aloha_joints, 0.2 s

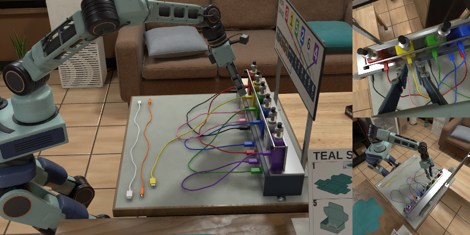R joints -126 -50 -122 78 -60 55 42, 672 -265 939, 37 -21 -91, -49 -87 0, 24. Torso joints 271. Base. Camera -139 -1312 1623, 40 75 -52, 87 -49 -3
[-2.200, -0.878, -2.130, 1.360, -1.040, 0.956, 0.733, 0.17, 0.271, 0.000, 0.000, 0.000]

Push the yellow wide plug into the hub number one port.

[-2.127, -0.732, -2.131, 1.542, -0.999, 0.923, 0.889, 0.17, 0.271, 0.000, 0.000, 0.000]
